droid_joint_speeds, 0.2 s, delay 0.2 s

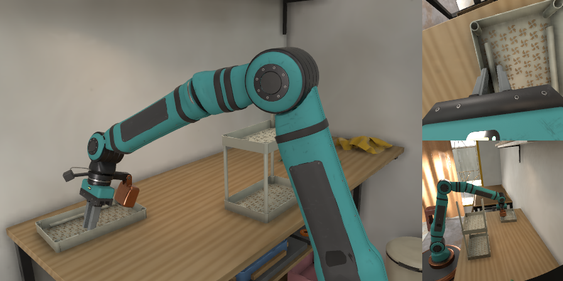R joints -2 14 101 23 60 96, 789 97 33, 9 34 -94, 96 -26 0, 21. Base. Camera -16 685 518, 53 -81 -26, -84 -54 -4

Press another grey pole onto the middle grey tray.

[0.01, 0.04, -0.03, 0.00, -0.01, -0.02, 0.81, 0.000, 0.000, 0.00]
